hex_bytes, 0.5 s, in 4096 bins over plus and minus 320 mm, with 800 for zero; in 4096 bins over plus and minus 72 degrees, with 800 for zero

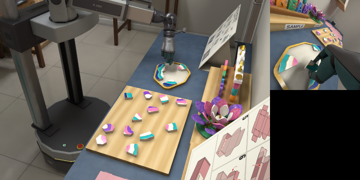R 201 816 1298, 1 100 -1, -8 -1 -100, 10, tips 15 24 122, 15 66 123, 7 32 71, -8 28 65, -17 31 57. Base. Camera 1682, 0 62 79, 100 0 0

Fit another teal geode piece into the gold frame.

8076C4872809802A09FFF800800800800800800800800800800800800800800800800800800
